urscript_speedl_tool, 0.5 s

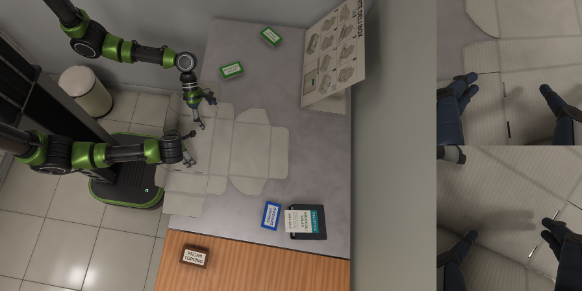R -153 1046 352, 19 98 3, 45 -6 -89, 108, tips 0 -63 145, 12 62 147, -12 62 147. L -65 1030 507, 39 89 -22, -32 -9 -94, 104, tips 0 61 146, 12 -60 147, -12 -60 147. Base. Camera 1084, -2 94 34, 100 2 0

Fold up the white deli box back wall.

speedl(in_tool([-0.010, -0.012, 0.041, 0.03, -0.07, 0.04]), a=5) # right
rq_move(36) # right
set_thumb([0.000, 0.000, 0.000]) # right
set_index([0.000, 0.000, 0.000]) # right
set_middle([0.000, 0.000, 0.000]) # right
speedl(in_tool([0.079, -0.099, -0.014, -0.56, 0.46, 0.09]), a=5) # left
rq_move(100) # left
set_thumb([0.000, -0.016, 0.003]) # left
set_index([0.000, 0.014, 0.001]) # left
set_middle([0.000, 0.011, 0.000]) # left
set_base([0.000, 0.000, 0.000])
